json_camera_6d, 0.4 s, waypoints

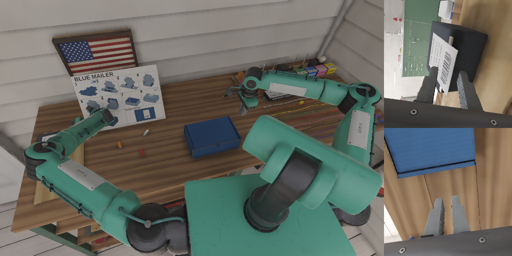R 249 -79 1010, 0 60 80, -29 -77 57, 12. L -596 42 991, -89 45 10, 34 49 80, 30. Base. Camera 893, 2 -64 -77
{"right": {"position": [0.249, -0.079, 1.010], "rotation": [-0.956, 0.233, -0.179, -0.294, -0.768, 0.569], "gripper": 0.012}, "left": {"position": [-0.596, 0.042, 0.991], "rotation": [-0.313, -0.744, 0.590, 0.342, 0.491, 0.801], "gripper": 0.030}, "base": [0.000, 0.000, 0.000]}

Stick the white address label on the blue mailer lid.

{"right": {"position": [0.250, -0.079, 1.010], "rotation": [-0.956, 0.233, -0.179, -0.294, -0.768, 0.570], "gripper": 0.012}, "left": {"position": [-0.600, 0.043, 0.989], "rotation": [-0.314, -0.744, 0.590, 0.342, 0.491, 0.801], "gripper": 0.000}, "base": [0.000, 0.000, 0.000]}
